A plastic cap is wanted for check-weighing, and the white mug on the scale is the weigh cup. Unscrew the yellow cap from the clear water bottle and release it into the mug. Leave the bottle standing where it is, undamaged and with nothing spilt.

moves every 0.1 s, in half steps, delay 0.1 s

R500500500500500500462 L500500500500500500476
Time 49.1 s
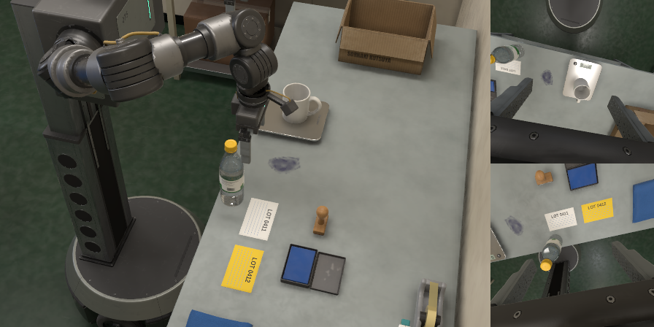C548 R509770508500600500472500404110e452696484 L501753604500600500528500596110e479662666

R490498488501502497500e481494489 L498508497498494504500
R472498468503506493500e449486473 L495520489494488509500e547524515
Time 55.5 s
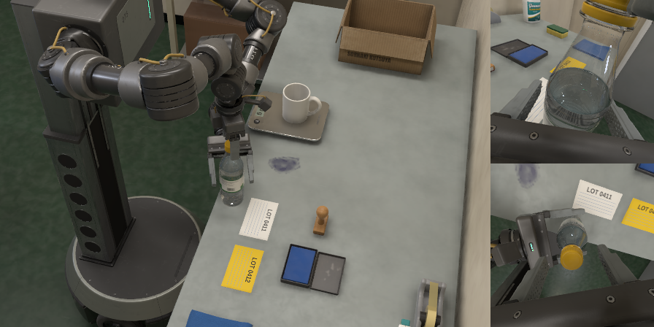C548 R496804538500600500523500403072e469712488 L496832530509532406401500490086e521792650

R500500500500500500460
R500500500500500500460
R498500501500500500460
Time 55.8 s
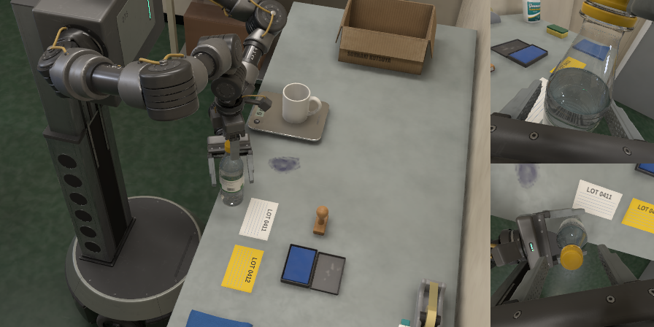C548 R496804537500600500523500403068e469712488 L496832530509532406401500490086e521792650

R498500501500500500460
R500498500500500500460
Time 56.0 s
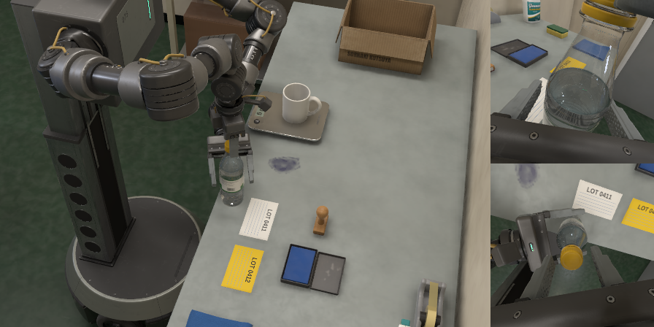C548 R496804537500600500523500403038e469712488 L496832530509532406401500490086e521792650

R500498500500500500468
hold
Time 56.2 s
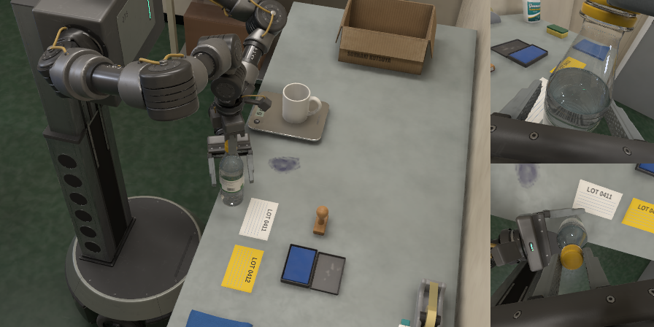C548 R496804537500600500523500403032e469712488 L496832530510532406401500490086e521792650

R500500500
hold
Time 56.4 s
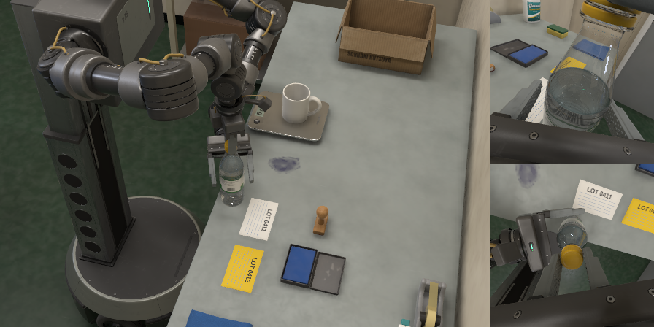C548 R496804538500600500523500403031e469712488 L496832530510532406401500490086e521792650

hold
hold
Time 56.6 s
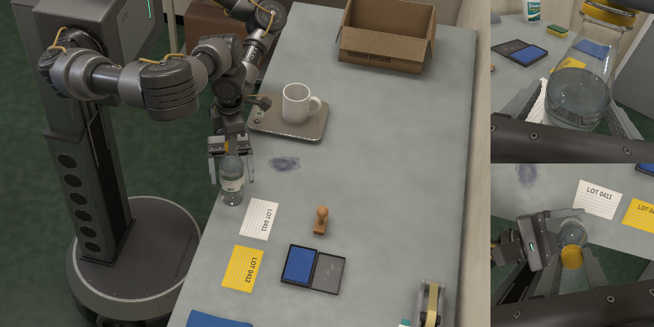C548 R496804537500600500523500403030e469712488 L496832530510532406401500490086e521792650

hold
L500500500500500500496
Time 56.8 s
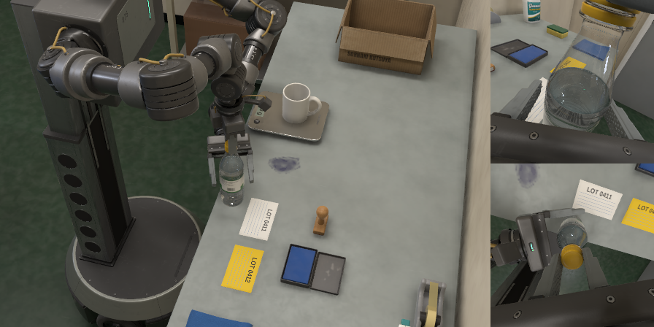C548 R496804537500600500523500403030e469712488 L496832530510532406401500490086e521792650

hold
hold
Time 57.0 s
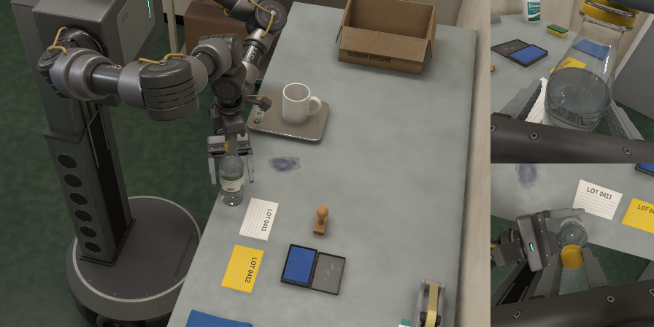C548 R496804537500600500523500403030e469712488 L496832530510532406401500490085e521792650

L500500500500500500496
hold
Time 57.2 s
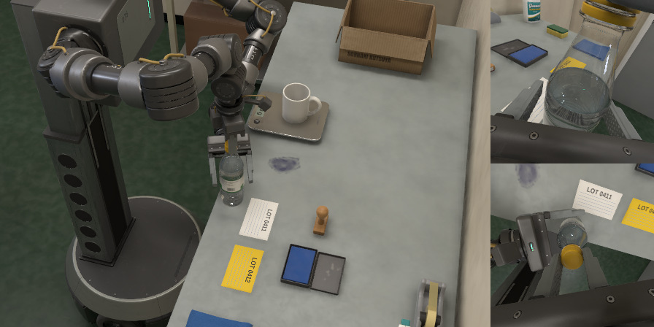C548 R496804537500600500523500403030e469712488 L496832530510532406401500490078e521792650

L500500500500500500496
hold
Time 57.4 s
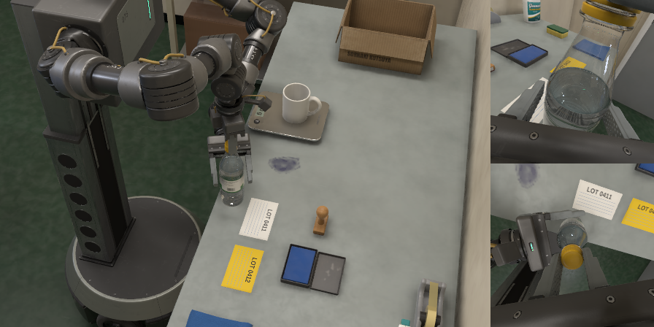C548 R496804537500600500523500403030e469712488 L496832530510532406401500490074e521792650

L500500500500500500496
hold
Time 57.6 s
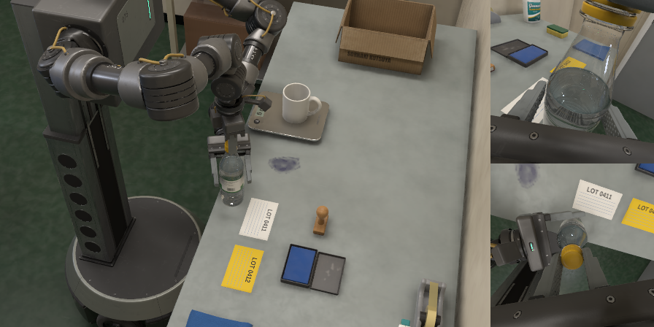C548 R496804537500600500523500403030e469712488 L496832530510532406401500490074e521792650

L500500500500500500496
hold
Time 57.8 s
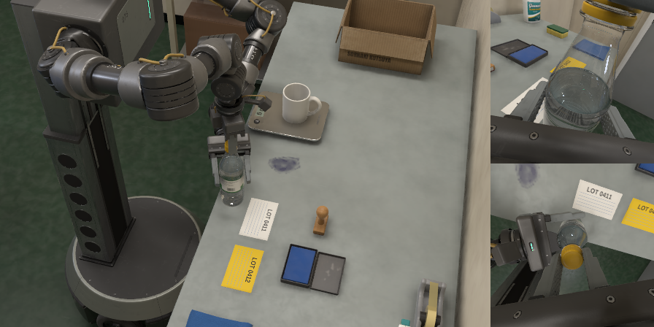C548 R496804537500600500523500403030e469712488 L496832530510532406401500490066e521792650

L498500501500500500496
hold
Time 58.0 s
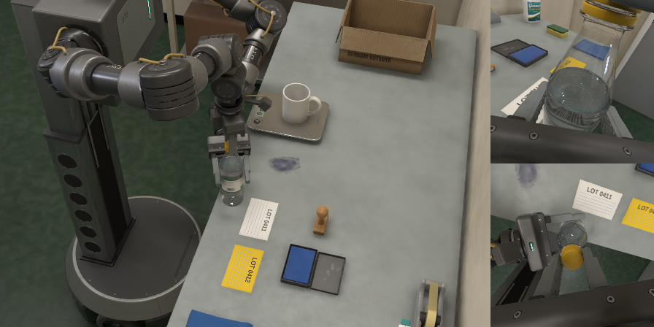C548 R496804537500600500523500403030e469712488 L496832530509532406401500490063e521792650

L500500500500500500496
hold
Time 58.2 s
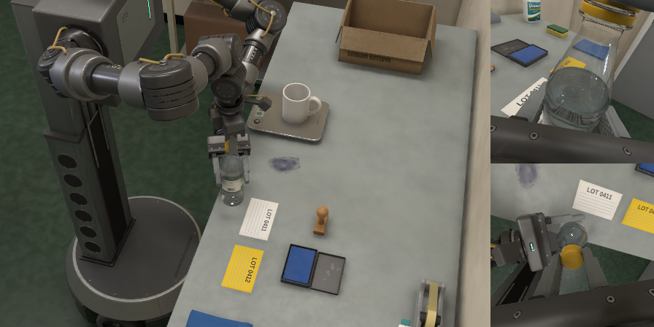C548 R496804537500600500523500403030e469712488 L496832530510532406401500490062e521792650

L500500500500500500496
hold
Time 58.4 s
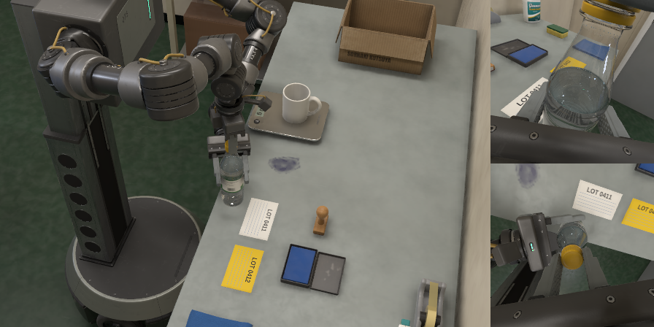C548 R496804537500600500523500403030e469712488 L496832530510532406401500490061e521792650

L500498500500500500496
hold
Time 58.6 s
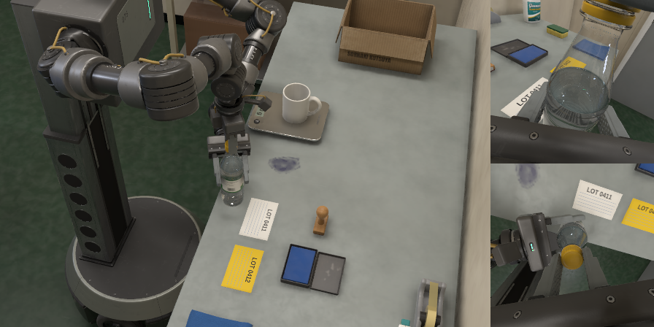C548 R496804537500600500523500403030e469712488 L496832530510532406401500490061e521792650

hold
hold
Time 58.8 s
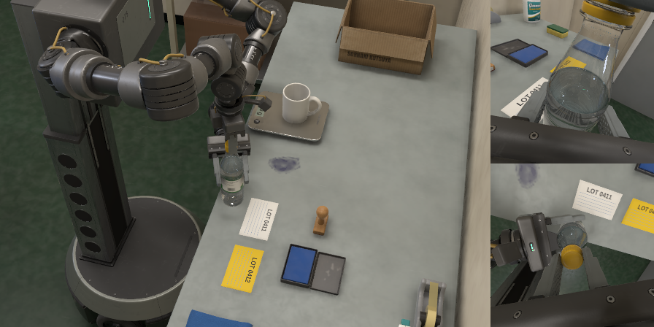C548 R496804537500600500523500403030e468712488 L496832530510533406401500490060e521792650

hold
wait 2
R500500500500482500500
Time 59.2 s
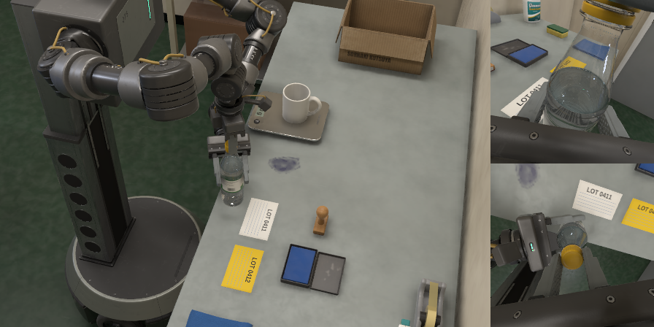C548 R496804537500600500523500403030e468712488 L496832530510533406401500490060e521792650

R500500500500460500500
R497500499500424500500
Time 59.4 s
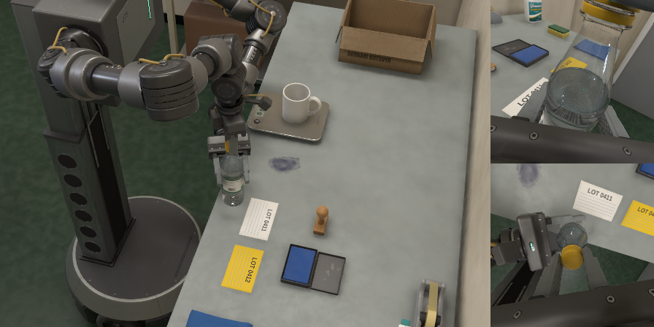C548 R496804537500600500529500404030e468712488 L497832530511533406401500488060e521792650

R497500499500394500500e499494506
R498500501498376501500
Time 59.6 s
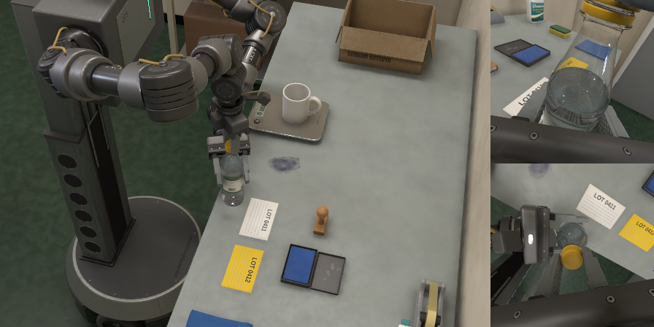C548 R496804537500600500561500421030e468712487 L497832530511533406401500488060e521793650

R498500501498374501500
R500500500500376500500e499494503
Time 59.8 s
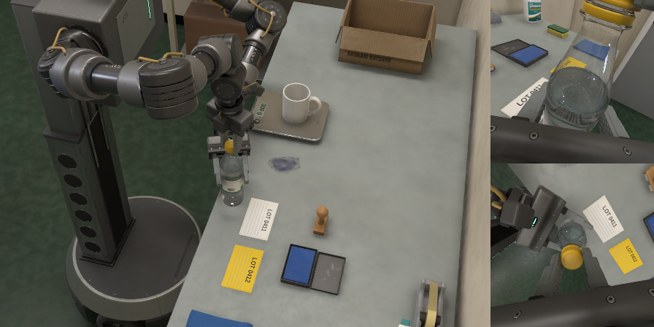C548 R496804537500600500589500455030e468711488 L496832530510532406401500490060e521792650

R500500500500380500500
R500500500500378500500
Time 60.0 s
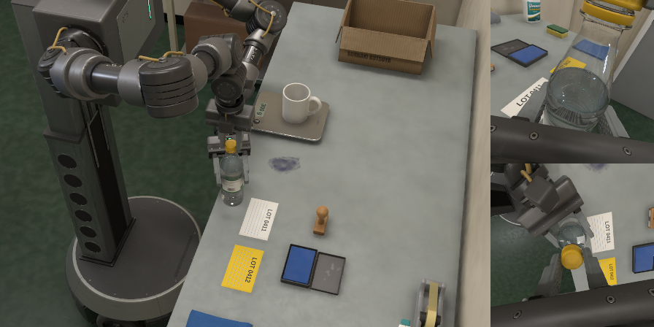C548 R496804537500600500600500495030e468710488 L496832530510533406401500490060e521792650

R500500500500380500500e498492504
R500500500500380500500
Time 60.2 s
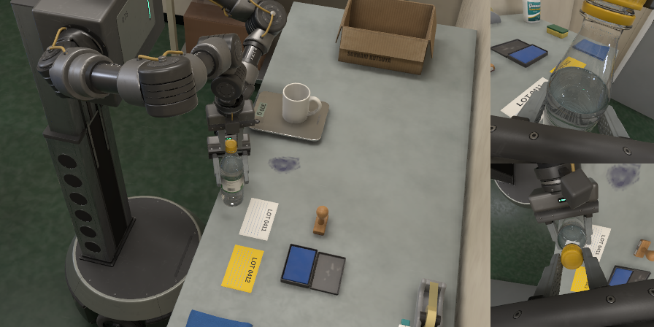C548 R496804537500600500594500535030e468710488 L496832530510533406401500490060e521792650

R500500500500378500500
R500500500500378500500
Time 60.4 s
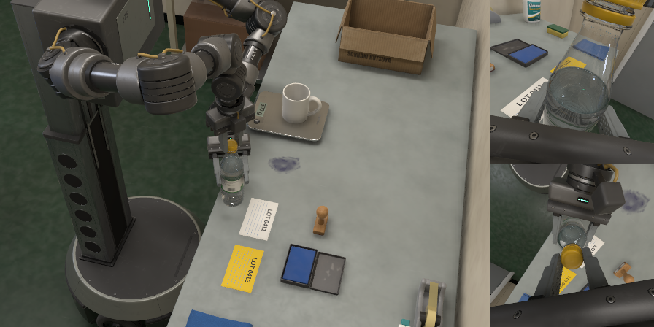C548 R496804537500600500572500570030e468709489 L496832530510533406401500490060e521792650

R500500500500378500500e500494504
R498500501500380500500
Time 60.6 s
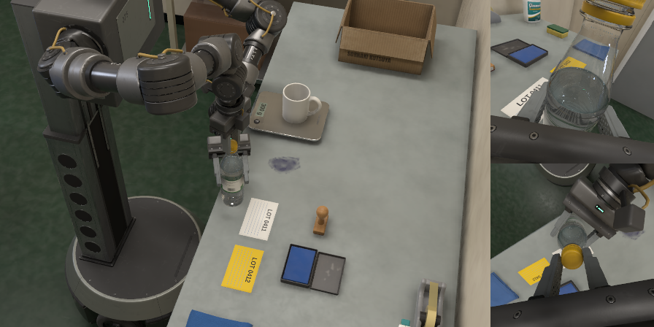C548 R496804537500600500538500593030e468709489 L496832530510533406401500490060e521792650

R499500503500378500500
R499500503500378500500e500494507
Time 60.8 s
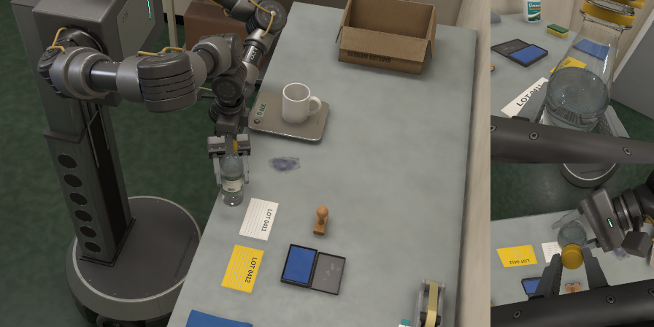C548 R496804537500600500498500600030e468708489 L496832530510532406401500490060e521792650

R500500500500378500500
R498500501500378500500
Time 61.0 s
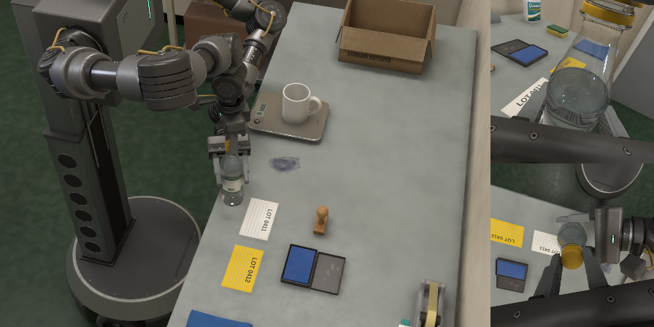C548 R496804538500600500467500594030e468708490 L496832530510532406401500490060e521792650

R498500501500378500500e500494504
R498500501500378500500
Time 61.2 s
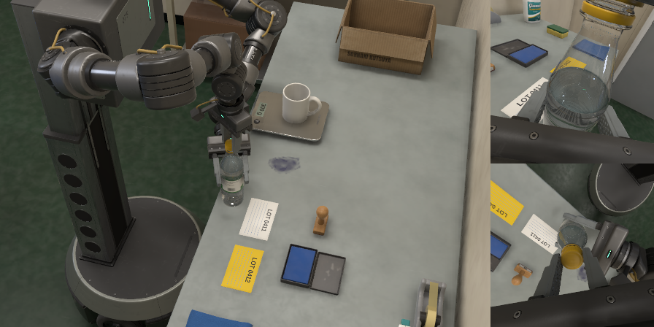C548 R496804538500600500425500566030e468707490 L496832530510532406401500490060e521792650

R498500501500378500500
R498500501500380500500e499494503
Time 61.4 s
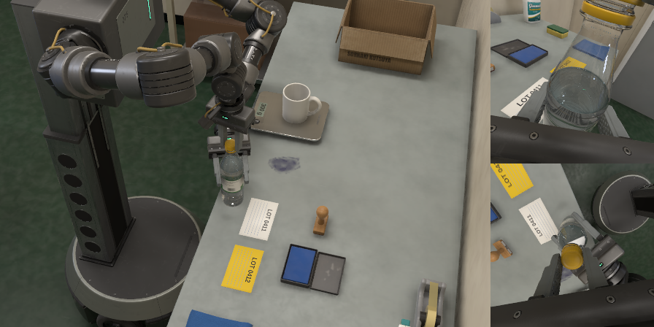C548 R496804538500600500405500530030e467707490 L496832530510532406401500490060e521792650

R498500501500378500500
R498500501500378500500
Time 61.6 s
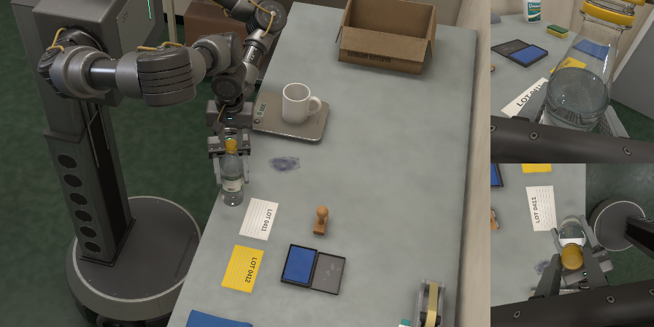C548 R496804538500600500401500488030e467706491 L496832530510532406401500490060e521792650

R498500501500378500500e498494504
R500500500500380500500
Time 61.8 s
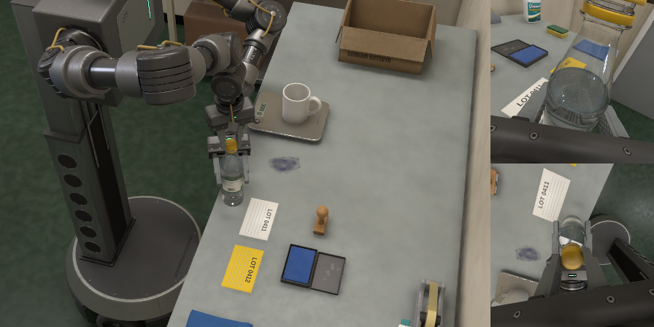C548 R496804538500600500409500458030e467706491 L496832530510532406401500490060e521792650

R500500500500386500500
R500494500500426500500
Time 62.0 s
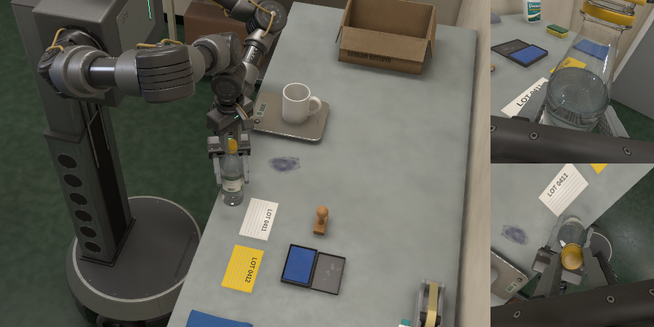C548 R496804538500600500433500426030e467705491 L496832530510532406401500490060e521792650

R500488500500468500500
R498482501
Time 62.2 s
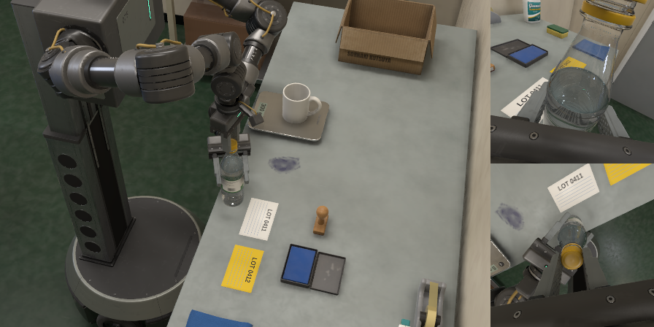C548 R496803537500600500452500412030e467704491 L497832530510533406401500490060e521792650

R498482501
R498486501
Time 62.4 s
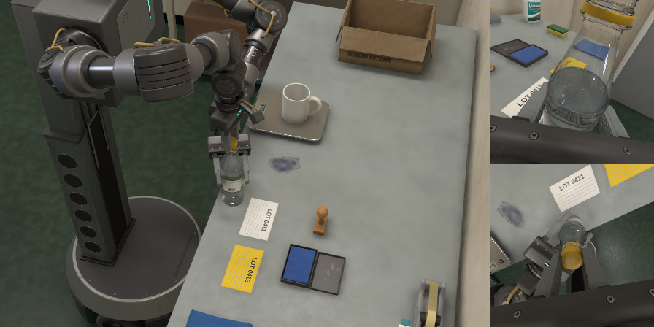C548 R496801538500600500452500412030e466703491 L496832530510533406401500490060e521792650

hold
hold
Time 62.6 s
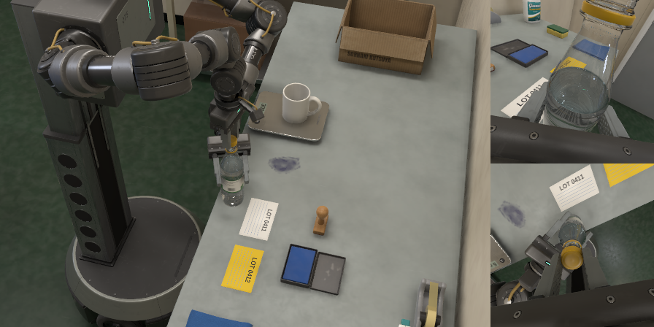C548 R496800538500600500452500412030e465703491 L496832530510532406401500490060e521792650

hold
R518496510502510499500e506496510 L498498501500500500538
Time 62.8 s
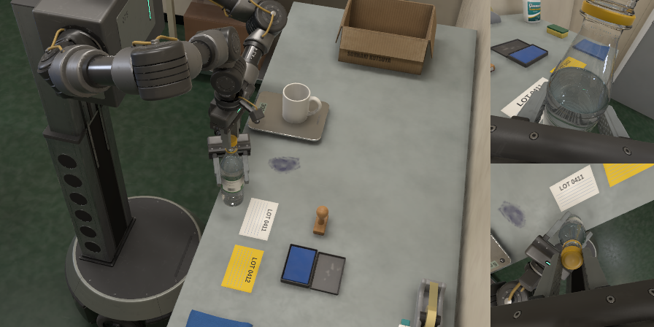C548 R496800538500600500452500412030e465703491 L496832530510533406401500490060e521792650

R539492520503522498500e516496521
R562488534503532498500e526498533
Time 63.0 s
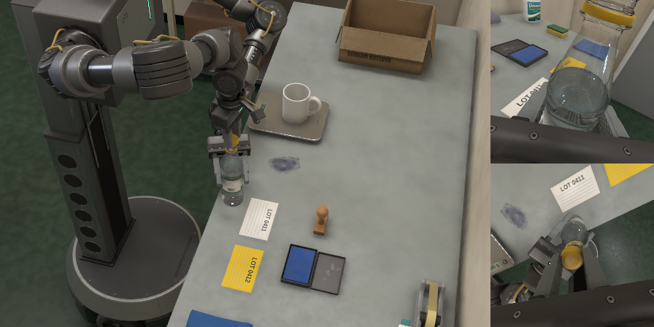C548 R498800538501600501449501414030e466703492 L496832530510532406401500490065e521792650

R577488546505536497500e535504544
R587490561507538496500
